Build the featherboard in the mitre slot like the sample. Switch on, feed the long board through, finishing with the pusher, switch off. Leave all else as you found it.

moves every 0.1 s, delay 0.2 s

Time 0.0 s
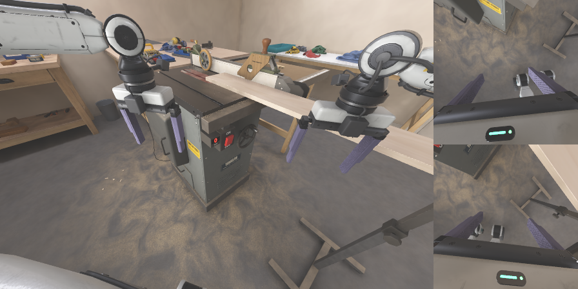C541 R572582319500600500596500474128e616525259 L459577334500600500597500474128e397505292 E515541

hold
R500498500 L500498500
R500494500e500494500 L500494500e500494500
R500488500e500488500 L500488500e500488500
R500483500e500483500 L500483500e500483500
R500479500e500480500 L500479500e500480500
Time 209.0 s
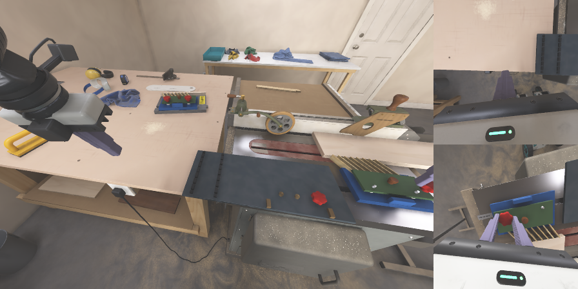C544 R659601306501600500413501550038e640541234 L438573315500595531600499500000e374534262 E500544

hold
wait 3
R500504500500500501500
R500508501
R500508501
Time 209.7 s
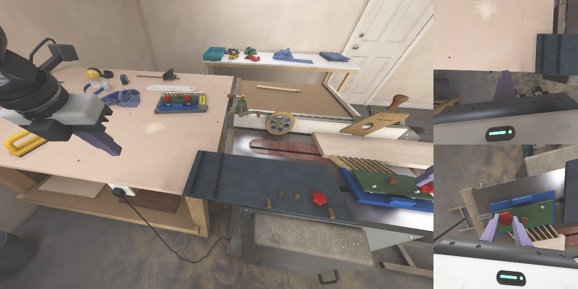C544 R659601307501600500413501550038e640541234 L438573315500595531600499500000e374534262 E500544

R499507500
R499506500
R500505500
R500504500500503501500
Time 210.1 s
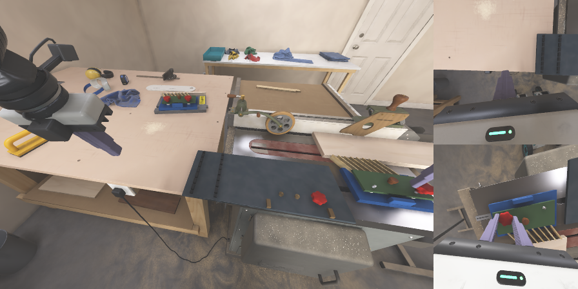C544 R659604307500600500413500550038e640542234 L438573315500595531600499500000e374534262 E500544

R499503500500511500500
R499503500500529500500
R499503500500547501500
R499503500500556501500
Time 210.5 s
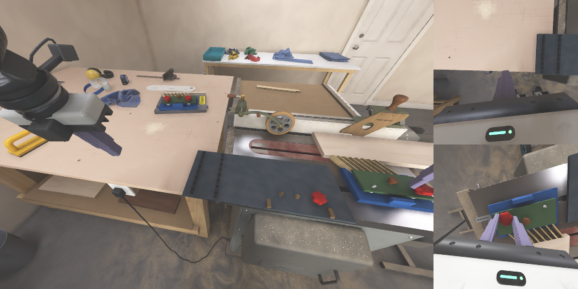C544 R659605307500600500417500556038e640542234 L438573315500595531600499500000e374534262 E500544

R499503500500558500500
R499503500499558500500
R499503500499558501500
R499503500500558500500
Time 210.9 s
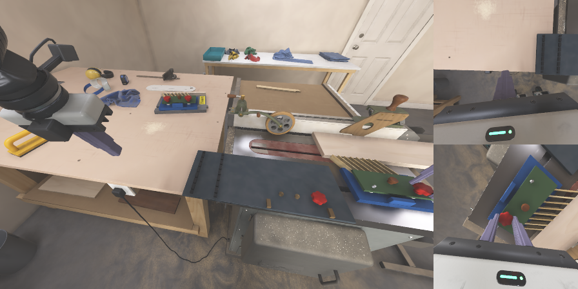C544 R659605307500600501480499598038e640542234 L438573315500595531600499500000e374534262 E500544

R499503500500558500500
R499503501500558501500
R499503501500558501500
R499503501500558500500
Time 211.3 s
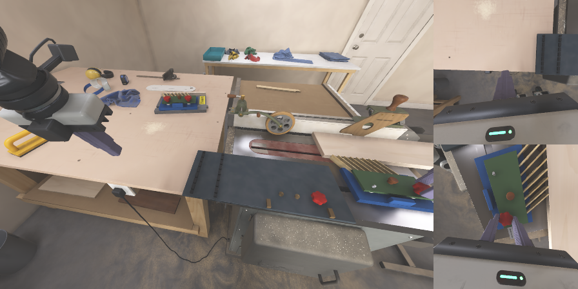C544 R659605307500600501562500578038e640542234 L438573315500595531600499500000e374534262 E500544

R499503501500558501500
R499503501500558501500
R500503501500558500500
R500503501500558501500
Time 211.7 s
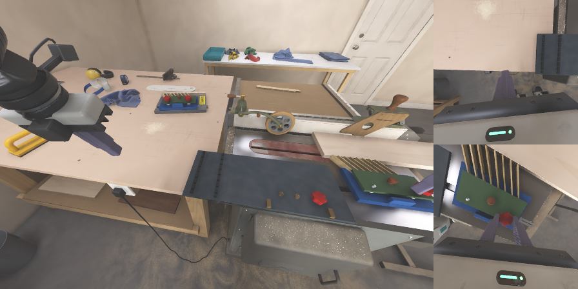C544 R659605307500600500599500514038e640542234 L438573315500595531600499500000e374534262 E500544

R500503501500558501500
R500503501500558500500
R500503501500558500500
R500503500500558501500
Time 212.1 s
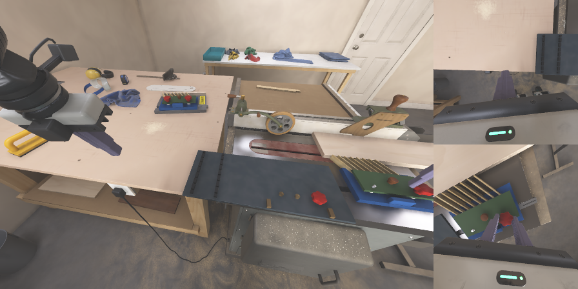C544 R659605307500600500575500434038e640542234 L438573315500595531600499500000e375534262 E500544

R500503500500558501500
R500503500500558500500
R500503500500559501500
R500503500500559501500
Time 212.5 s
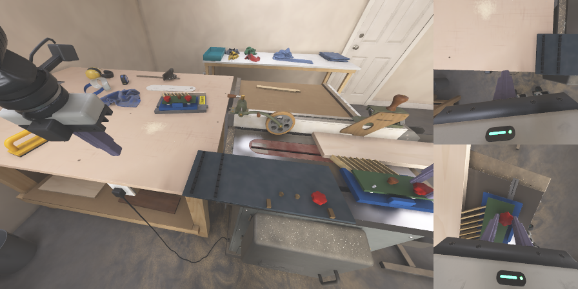C544 R659605307500600500487500401038e640542234 L438573315500595531600499500000e375534262 E500544

R500503500500558501500
R500503500500558501500
R500503500499554501500
R500503500499534501500
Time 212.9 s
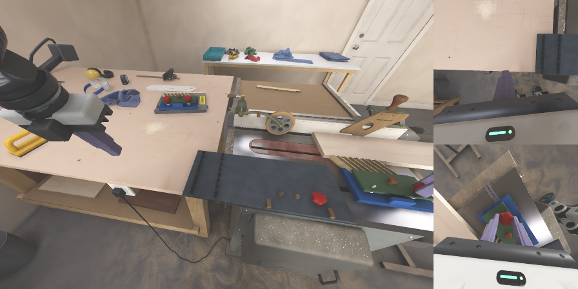C544 R659605307500600501416500446038e640542234 L438573315500595531600499500000e374534262 E500544

hold
hold
R500503499500501500500
hold
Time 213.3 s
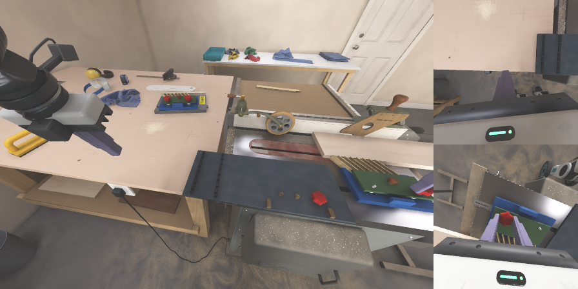C544 R659605307500600500400500495038e640543234 L438573315500595531600499500000e375534262 E500544

hold
R500503499499496501510
R500503499499489501509
R500503499500470500500
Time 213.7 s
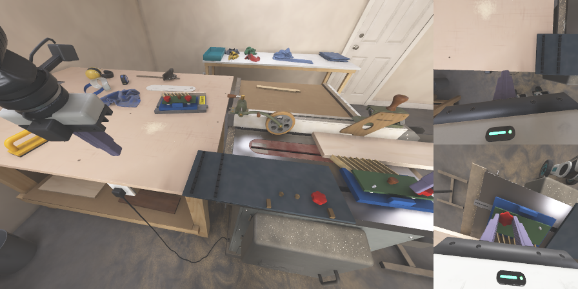C544 R659605307500600501400500496038e640542234 L438573315500595531600499500000e374534262 E500544

R500503499500451500500
R500500500500443500500
R499499500500442500500
R500500500500442500500
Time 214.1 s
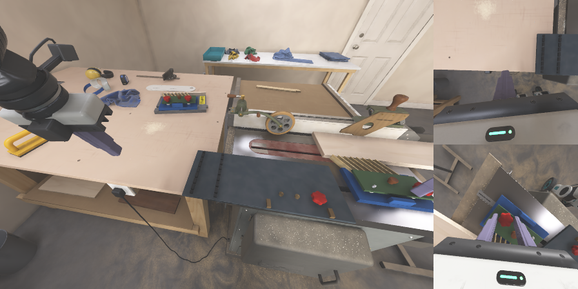C544 R659606307500600500411500454047e640542234 L438573315500595531600499500000e374534262 E500544

R501500500500442500500
R500500500500441500500
R500500500500441500500
R500500500500442500500
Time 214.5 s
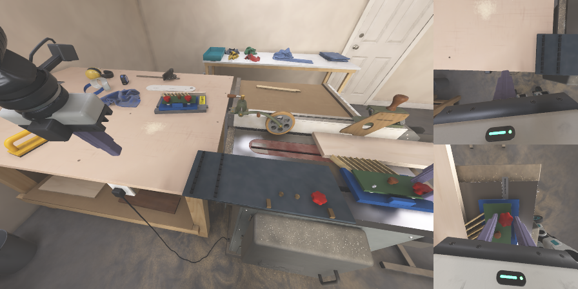C544 R659606307500600501479500402047e640543234 L438573315500595531600499500000e374534262 E500544

R500501500500442500500
R500501500500441500500
R500500500500441500500
R500500500500442499500
